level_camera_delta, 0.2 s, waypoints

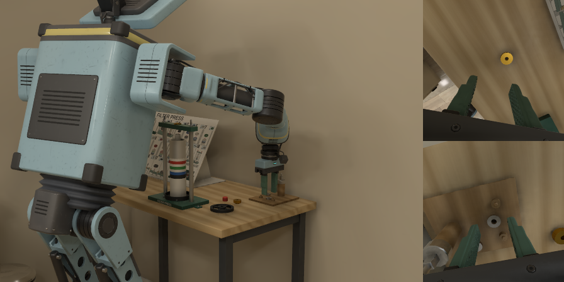R 214 529 2064, 0 100 0, -73 0 -68, 42. L -339 446 2299, 1 100 0, 100 -1 -3, 49. Base. Camera 570, 0 16 99, 100 0 0

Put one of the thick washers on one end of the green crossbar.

R500516500500500500500 L501500500 B500500500
